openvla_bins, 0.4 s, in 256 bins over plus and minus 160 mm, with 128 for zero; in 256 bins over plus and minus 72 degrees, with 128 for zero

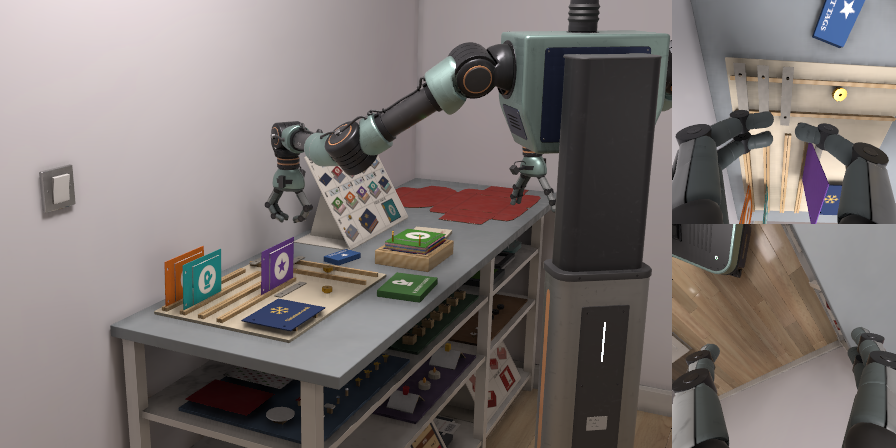R 587 -57 2568, 9 97 24, -52 -16 84, 126, tips 0 -81 142, 12 80 143, -12 80 143. L -124 -6 2321, 1 96 26, 88 12 -45, 21, tips 0 20 130, 12 -18 130, -12 -18 131. Base. Camera 741, 0 -96 -26

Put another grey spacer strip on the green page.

128 128 128 128 128 128 255 128 128 128 128 128 128 128 128 128 129 172 137 128 128 128 42 128 128 128 128 128 128 128 128 128 128 128 128
